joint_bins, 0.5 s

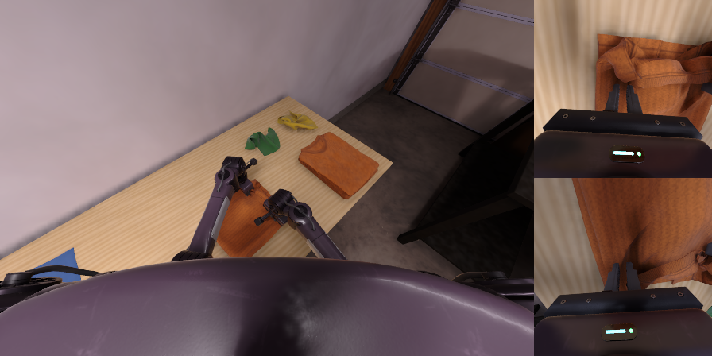R joints -4 6 -31 94 -15 -80 -85, 385 -32 837, 11 6 -99, 74 66 12, 12. L joints 12 -8 -7 73 -3 -85 -37, 503 96 838, -1 -12 -99, -75 -66 9, 12. Torso joints 880. Base. Head 0 58. Camera 123 0 1577, 53 0 -85, 0 -100 0

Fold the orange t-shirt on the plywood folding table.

133 129 139 122 123 131 123 28 145 124 126 103 108 147 152 29 128 128 128 128 128 128
